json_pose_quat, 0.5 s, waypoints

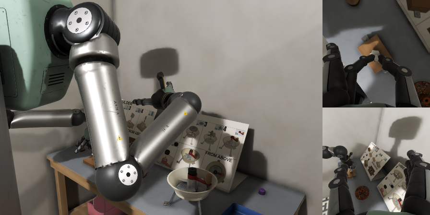R 433 -261 409, 76 64 -7, 64 -72 26, 126, tips 0 -75 145, 23 74 147, 0 74 147, -23 74 147. L 560 105 89, 35 24 -90, 50 -87 -4, 4, tips 0 12 145, 23 -88 141, 0 -10 147, -23 -90 139. Base. Camera -503 -610 621, 92 31 -25, 32 -95 0
{"right": {"position": [0.433, -0.261, 0.409], "rotation": [0.147, -0.647, -0.341, -0.666], "gripper": 0.126, "thumb": [0.000, -0.075, 0.145], "index": [0.023, 0.074, 0.147], "middle": [0.000, 0.074, 0.147], "ring": [-0.023, 0.074, 0.147]}, "left": {"position": [0.560, 0.105, 0.089], "rotation": [0.073, -0.944, -0.247, -0.207], "gripper": 0.004, "thumb": [0.000, 0.012, 0.145], "index": [0.023, -0.088, 0.141], "middle": [0.000, -0.010, 0.147], "ring": [-0.023, -0.090, 0.139]}, "base": [0.000, 0.000, 0.000]}

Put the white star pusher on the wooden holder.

{"left": {"position": [0.561, 0.107, 0.075], "rotation": [0.074, -0.943, -0.249, -0.206], "gripper": 0.000, "thumb": [0.000, 0.007, 0.143], "index": [0.023, -0.092, 0.138], "middle": [0.000, -0.005, 0.145], "ring": [-0.023, -0.093, 0.137]}}
